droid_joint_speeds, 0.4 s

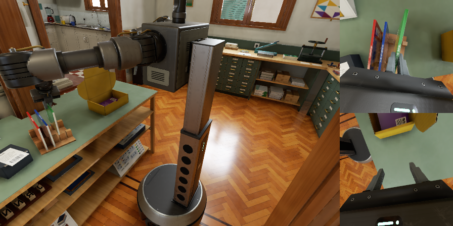R joints 98 34 -117 85 -57 17 52, 584 -258 1002, 0 23 -97, 100 1 0, 70. L joints 81 64 -93 102 -55 -17 106, 571 421 998, 44 -9 -89, -29 -96 -4, 7. Torso joints 846. Base. Camera -362 818 1479, 40 -76 -52, -87 -49 5

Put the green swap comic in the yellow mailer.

[0.00, -0.01, 0.00, -0.01, 0.00, 0.00, 0.00, 0.37, -0.12, -0.14, 0.01, 0.72, 0.06, -0.72, -0.16, 1.00, 0.001, 0.000, 0.000, 0.000]
